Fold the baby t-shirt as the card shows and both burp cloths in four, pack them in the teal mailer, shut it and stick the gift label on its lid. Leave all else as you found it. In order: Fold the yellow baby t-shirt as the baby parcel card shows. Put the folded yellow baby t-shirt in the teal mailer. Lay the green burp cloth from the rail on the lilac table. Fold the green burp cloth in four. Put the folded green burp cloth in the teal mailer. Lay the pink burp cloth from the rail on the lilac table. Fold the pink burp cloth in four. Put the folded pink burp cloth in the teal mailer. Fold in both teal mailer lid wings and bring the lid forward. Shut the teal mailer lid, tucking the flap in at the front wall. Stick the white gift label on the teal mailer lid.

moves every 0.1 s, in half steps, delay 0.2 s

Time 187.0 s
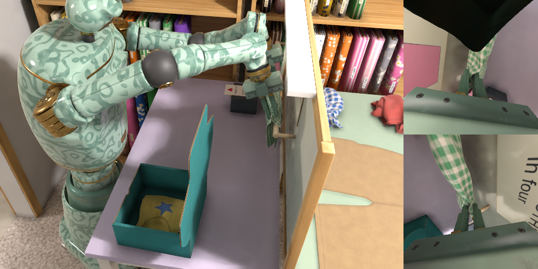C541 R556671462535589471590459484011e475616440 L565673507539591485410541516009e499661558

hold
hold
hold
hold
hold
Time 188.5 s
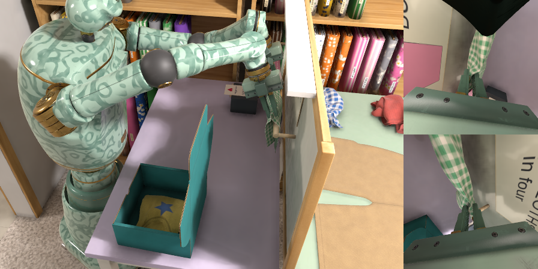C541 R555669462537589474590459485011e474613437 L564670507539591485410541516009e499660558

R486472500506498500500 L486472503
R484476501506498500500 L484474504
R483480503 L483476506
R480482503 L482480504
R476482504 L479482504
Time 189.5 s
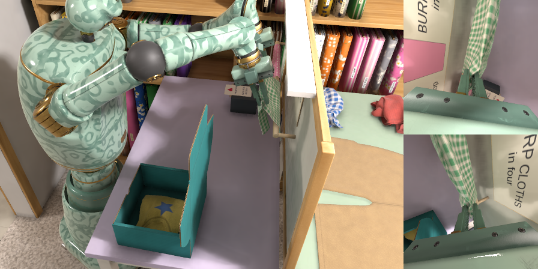C541 R546658463537590479590459485011e468603430 L555659509539591486410541515009e500652565

R469492506 L470490507
R472494506 L470494507
R472498508501500501500 L470496507501500501500
R472498511503498503500 L472500508
R472500511506498503500 L472500511501500504500e494478528
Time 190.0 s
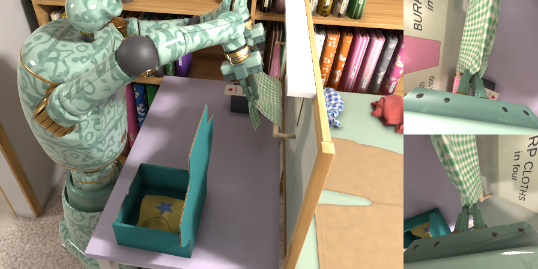C541 R539656465537590479590459484011e464600428 L547657511539591486410541515009e499649572

R470502513506498503500 L470500513e493476533
R469502514506498503500 L470500515503500506500e493482527
R470500515506498506500 L470502515503500506500e493490524
R476500515506498506500 L475502517501500504500
R480502517507498504500 L480502517501500504500
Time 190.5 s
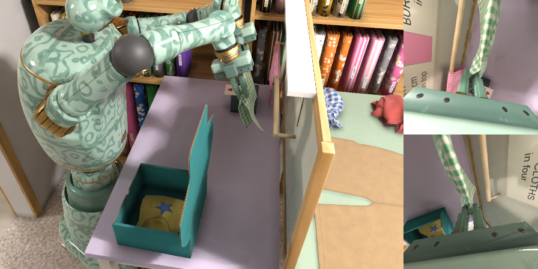C541 R531656469536592484591462484011e462598424 L540657514536592488409538516009e497645579

R484502518506498503500 L486502517501500504500
R489504517 L490502516501500504500
R496506518501500501500 L497504520
R503506523 L501504524
R507508530 L506508531
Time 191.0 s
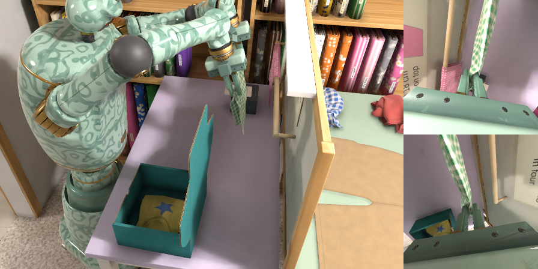C541 R527657473533594488593466484011e463598425 L536658519533594489408535516009e496644583

R507508535 L507510535
R507510541 L508512540
R508512542 L508512542
R510514541 L508512542
R508512540501498499500 L508510540
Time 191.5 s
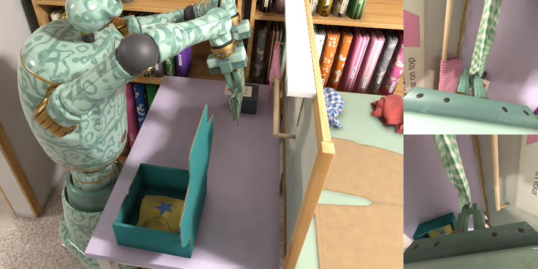C541 R529660482532594488593466484011e466601433 L538661527533594489407534516009e493647590

R508510537 L507510535e490522518
R506508531 L506508531
R506506523 L503508523
R503504514 L503506514
L501502507
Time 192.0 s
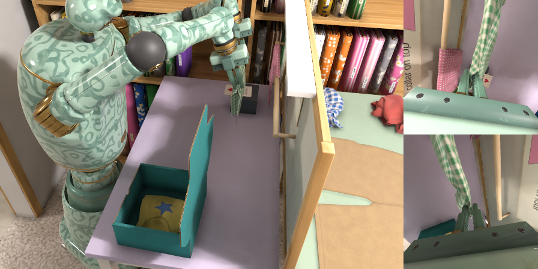C541 R531663491533594489593466485011e469604441 L540664537533594489407534516009e491652595

R499500501
hold
hold
hold
hold
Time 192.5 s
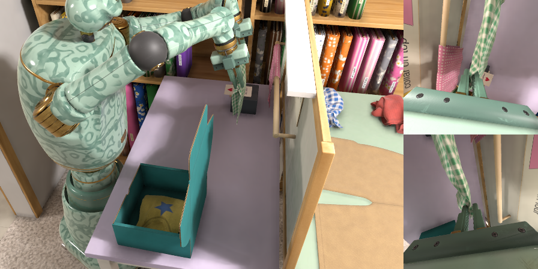C541 R532664492533594489593466484011e469604442 L541665538533594489407534516009e490652596

hold
hold
hold
hold
hold
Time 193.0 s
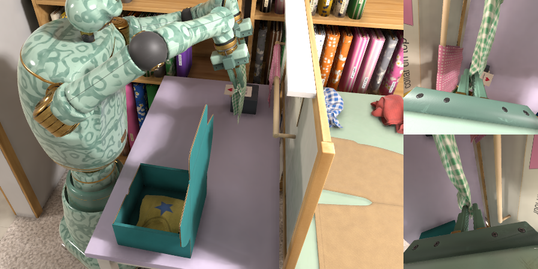C541 R532664492533594489593466485011e469604442 L541665538533594489407534516009e491652596

hold
hold
hold
hold
hold
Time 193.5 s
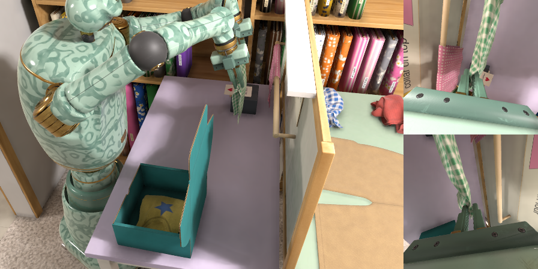C541 R532664492533594489593466484011e469604442 L541665538533594489407534516009e491652596

hold
hold
B495496499
B486487496
B476477494
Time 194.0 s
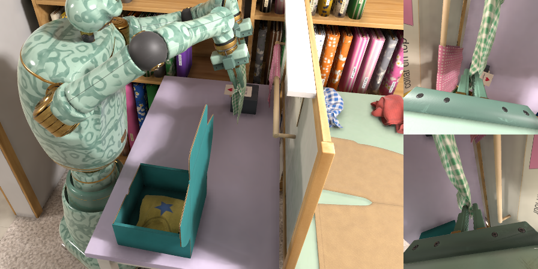C541 R532664492533594489593466484011e468604441 L541665538533594489407534516009e490652595

B470471492
B470471492
B476477493
B486487496
L504502504
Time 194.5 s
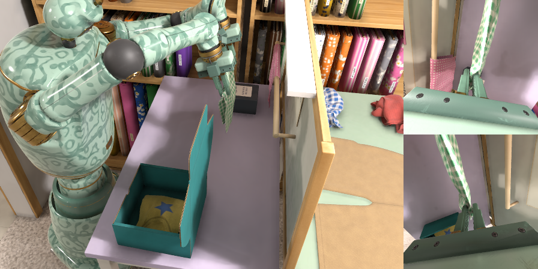C541 R516663478533594488592465482011e452604429 L526664524533594488408534519009e477652582

hold
hold
hold
hold
hold
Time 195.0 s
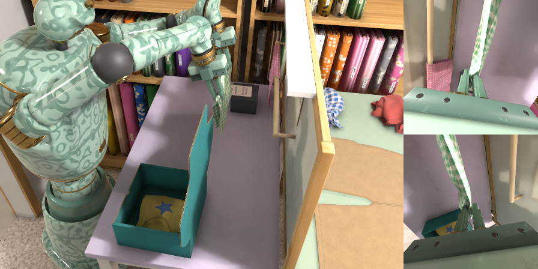C541 R515664477532594488592466482011e450604428 L525665522532594488408534519009e476652581

hold
hold
R500504500501500501500 L499504501
R501512501 L500512503500498503500
R504522504501498504500 L503522506501498504500
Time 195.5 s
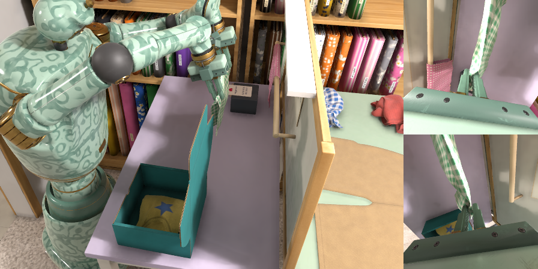C541 R515664476532594488592466482011e450605428 L525665522532594488408534519009e476653581

R507532507501498504500 L504532507503498506500
R508538509503498506500 L506540508503498506500
R508544509503498506500 L506544508503498506500
R510548507503498506500 L504548510501498504500
R508550506501498504500 L503548508501498504500
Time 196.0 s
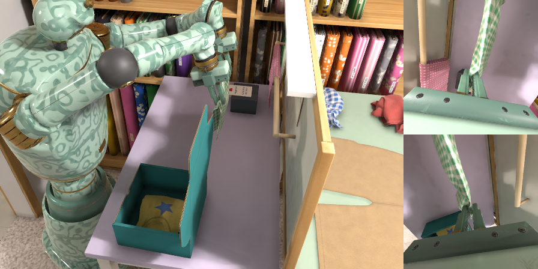C541 R516671478529595490594470482011e454610429 L526672524529595490406530518009e476657581

R504546504501498504500 L503546506501498504500
R501542504 L501542504501498504500e496532496
R499538501 L499538501
R496536501 L496536501
R493532499 L493534501
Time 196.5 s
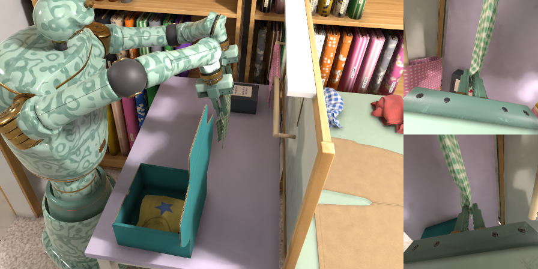C541 R518684479525596492595474483011e457617430 L527685525525597492405526517009e474665581

R489534500501500501500 L490534501
R487532501 L489532500
R487532501 L486532500
R486532500 L484532501
R483532500 L484532501
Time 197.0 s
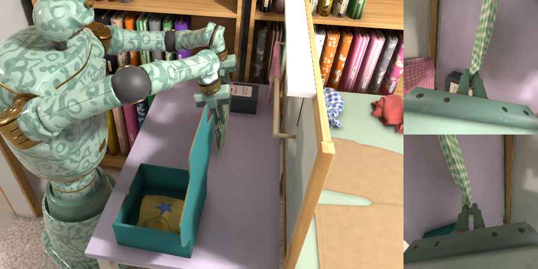C541 R516693479525597492595474483011e459621429 L525694525525597492405526517009e471671583

R480532500 L483530500
R479532499 L479532499
R475532497 L473532499
R470530499 L470532499e483524508
R466530497 L467530496e483524508
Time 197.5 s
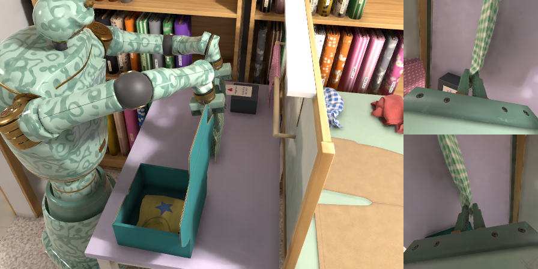C541 R512701479525597492595474483011e460624427 L520702525525596492405526517009e468677586

R465530496 L465530496e483522508
R465530496 L465530496
R463530494 L465530496
R463528494 L463528494
R463528494 L463528494
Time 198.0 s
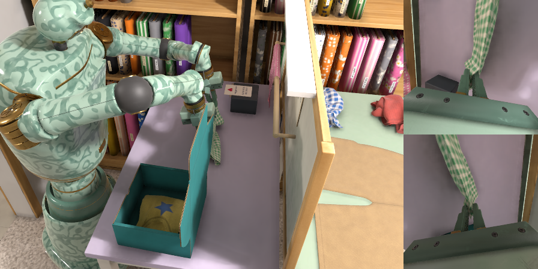C541 R503710479525597492595474483011e460625424 L512710525525596492405526517009e463682588

R465526496500498500500 L465528496501500499500
R465526496500498497500 L466526497
R465526496501500496500 L466526494501498496500
R463526494501500496500 L465526493501498496500
R465524493500500494500 L465526493501500493500
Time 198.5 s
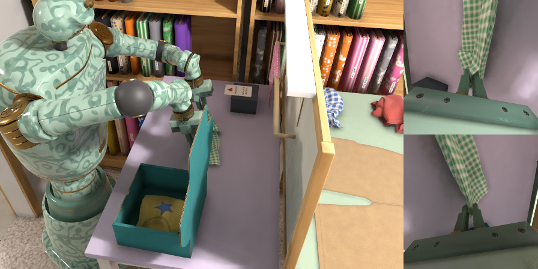C541 R494717477526596492595473484011e460626422 L503718523526596492405527517009e459686591

R466524494501498493500 L463524494501500493500
R465522496501498493500 L465522496
R466520494 L467520496501498496500
R467518496501500496500 L470518496501500496500
R470516496 L470516496501500496500
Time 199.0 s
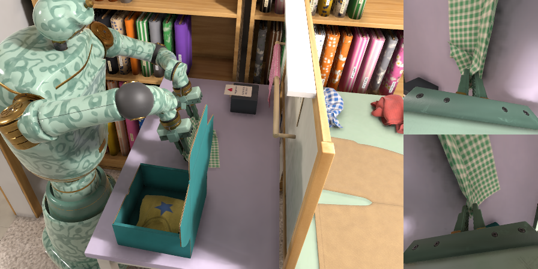C541 R485723476532595494593468484011e461627422 L494724522531595493407532516009e454690592

R472514497500500497500 L470514496
R472512497 L472514497
R470512499 L473512499e484514501
R472510497 L472510497
R473510499 L472510497
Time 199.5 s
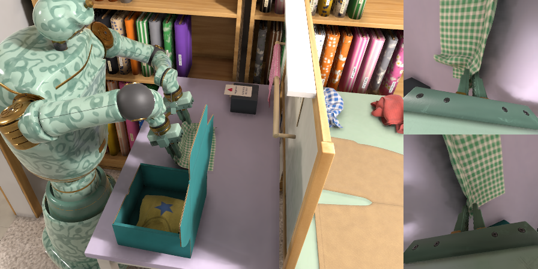C541 R478727475534594494593466484011e461629423 L486728521534594494407534516009e451693593

R475508500 L475510500
R477508500 L477508500
R482506499 L482506499
R486504497 L487504499
R490502499 L490502499
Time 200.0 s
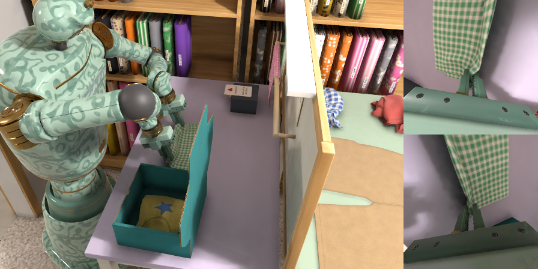C541 R471730475534594494593466484011e462630424 L480731521533594494407534516009e448695593

R494502500
L497500500
hold
hold
R497498500500500503500 L497500500501500501500
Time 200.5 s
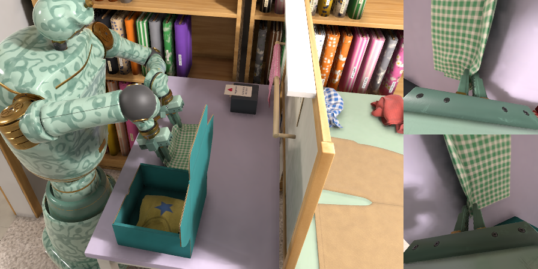C541 R470731474534594494593466484011e462630425 L478732520533594494407534516009e448695593

R494500500501500504500e499496501 L494500500501500504500
R490500501501500507500e499494499 L490500501500500506500
R487500501503500508500e500500492 L489500503501500507500
R486500503503500508500e501506487 L486500503503500508500
R484502501501500510509 L487502501501500510504
R487500501501500510500 L489502500501500510500
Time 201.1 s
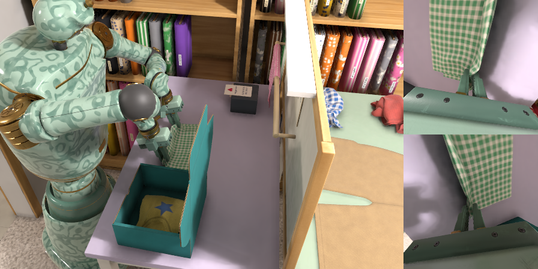C541 R468731475529596495594471483011e462630423 L476732521529596495406530517009e449695593

R489500503501500510510 L489500503501498510507
R489502503503500511507 L487500501501500510500
R487502501503500511507 L487502501503500511510
R487500501503500511500 L487502501503500511500
R487500501500500511505 L487500501501500513500
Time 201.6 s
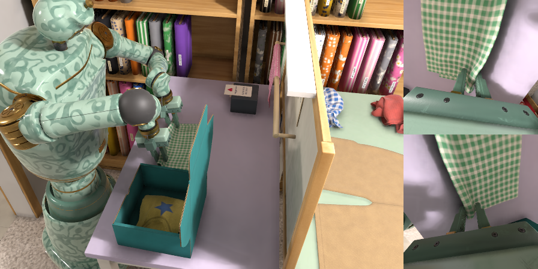C541 R465731475519598497597480483020e462632421 L473732521520598497404521517030e451693593

R483500503501500513500 L483500503501500513500
R479500504501500513500 L479498504501500513500
R476500504503500511500 L476498504503500511500
R476498504503500511500 L476498504503500511504
R479498504503500514500 L480498503501500513500
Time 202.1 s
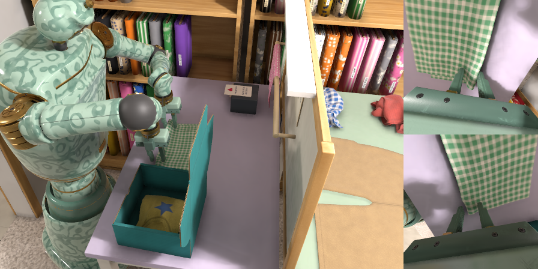C541 R461731476509600498598491483032e462634419 L469732522509600498402510517030e452691593

R484496501501500513503 L484496501501500513500
R492490500501504507500 L492488500501496507500
R497480500500508503500 L497478500500492503500
R500468500500510500500 L500464500500490500500
R503460500500510500500 L500458500500490500500
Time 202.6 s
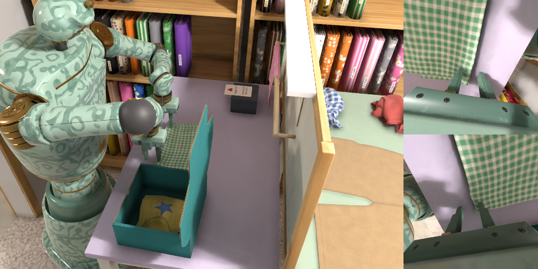C541 R457730476500600500598500481035e462634416 L465731522501600500401501515034e455688593

R506462500500510500500 L501458499500492500500e520474497
R507468499500510500500 L501464499500490500500
R507474499500516500500 L503472497500484500500
R510480499500522500500 L504480499499478501500
R513486499500526500500 L506484494497474500500
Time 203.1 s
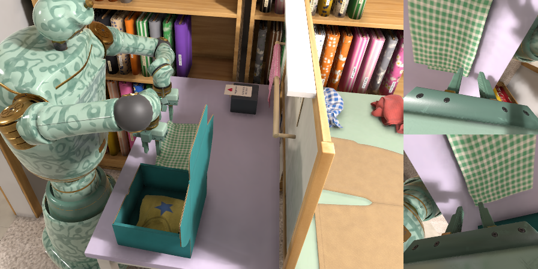C541 R458721476500600500596500472035e460629414 L466721522501600500400501506034e460681593

R518486499499528501500 L506486492499470499500
R521486499499530501500 L504486487499468499500
R524488499499532501500 L506488486499468499500
R527488499500532500500 L506488486496466499500
R530488499500534500500 L507488484496464499500e511494489
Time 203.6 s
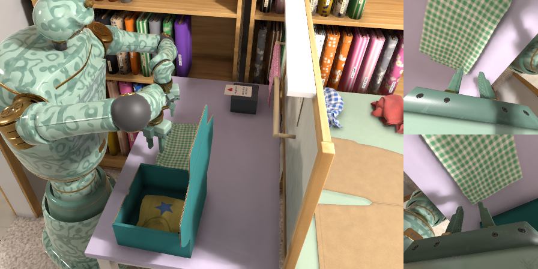C541 R463717476499600499586501449035e460628412 L467717520502600499402502480034e463677591

R533488499499536501500 L506488483497464497500e514494486
R534490497499536501500 L507488482499464499500
R535490499500536500500 L507490482499462499500
R535490499500536500500 L509490480497462497500
R535490499499536501500 L506490480496462499500
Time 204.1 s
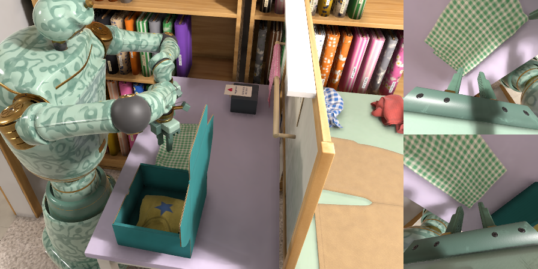C541 R471715476497600499566501425035e460629411 L469715516504600498413502450034e467674588

R534492500499536501500 L506490480496464499500
R534492500499534499500 L506492480497464497500
R533492499499534499500 L506492480497464497500e514492480
R531492497500534500500 L506492483497466500500e511494483
R528494500500532500500 L504494484497468500500
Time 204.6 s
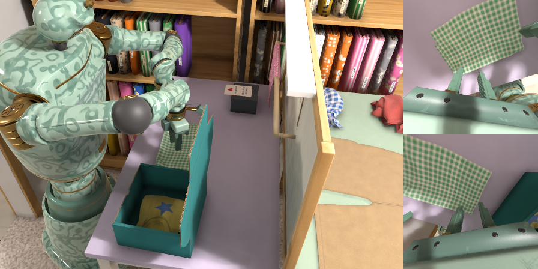C541 R480713475496600499539501408035e460630412 L471713511507600497435503424034e472671583

R525494500499530501500 L504496487499468499500
R523496500499528501500 L504496487497470497500
R520496500500526500500 L503494489497472497500
R516498499500524500500 L501496490499474499500
R510498499500522500500 L501496493499478499500
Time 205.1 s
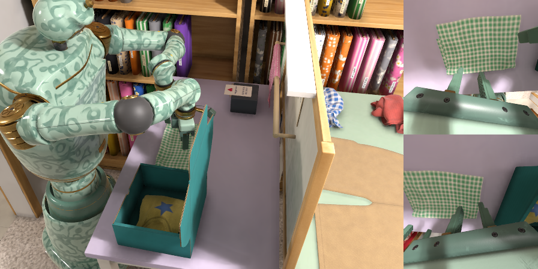C541 R487711475495600500512501401035e461631414 L473711507509600497459501409034e474668580

R506498500499518499500 L501498496497482500500
R503498500499510499500 L500498500497490500500
R500498500500504500500 L499500501500496500500
hold
hold
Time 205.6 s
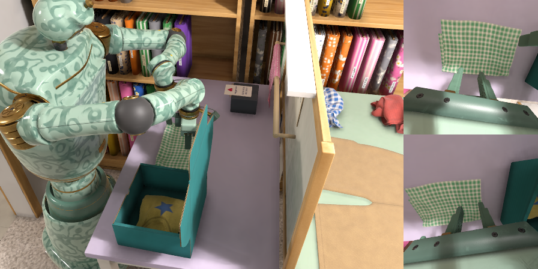C541 R489711475495600500497500400035e461632414 L473711506510599497474500403034e475666579

R503502506500502500500 L500506497
R506504514499502501500 L499512496499498499497
R508506520500504503500 L500520494e496524493
R511506523500504503500 L500522494500496500500
R513506524501504501500 L500526494500496500500
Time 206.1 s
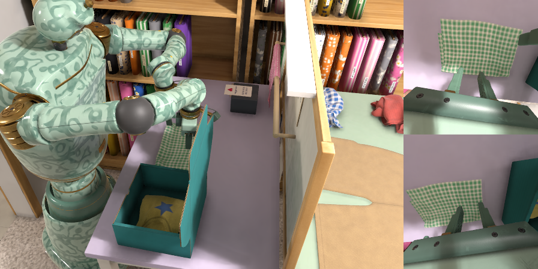C541 R490712477494600500495500400035e462633417 L473713505510599498475500403031e475669578

R514506525501504501500 L501528493499496499497
R514508528500506503500 L500530492
R515508530499506501500 L500530492500498500500
R515510530499506501500 L500532492501496499500
R514508528501506501500 L500532492500496497500
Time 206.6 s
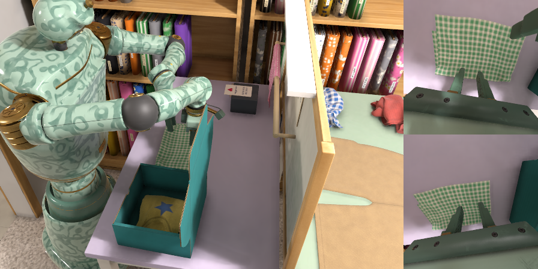C541 R494714484491600501491500400035e463637425 L474720504511599498478500402028e474675576

R515508527501504501500 L500530492
R515508527501504501500 L501528493499498499496
R514508525500504503500 L501526493499496499500e489526494
R513506524499506501500 L500524494e489526494
R510504521500504500500 L499520493500498500500
